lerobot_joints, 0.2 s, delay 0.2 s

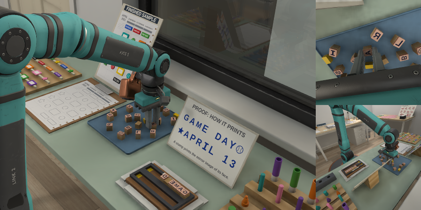R joints 5 3 117 0 60 -75, 636 -46 768, 0 0 -100, -94 33 0, 19. Camera -314 -647 1536, 72 44 -53, 53 -85 2
{"j1.pos": 4.7, "j2.pos": 3.2, "j3.pos": 117.1, "j4.pos": 0.2, "j5.pos": 59.6, "j6.pos": -75.2, "grip.pos": 17}

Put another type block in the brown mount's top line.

{"j1.pos": 4.7, "j2.pos": 2.1, "j3.pos": 115.3, "j4.pos": 0.2, "j5.pos": 62.4, "j6.pos": -75.3, "grip.pos": 0}
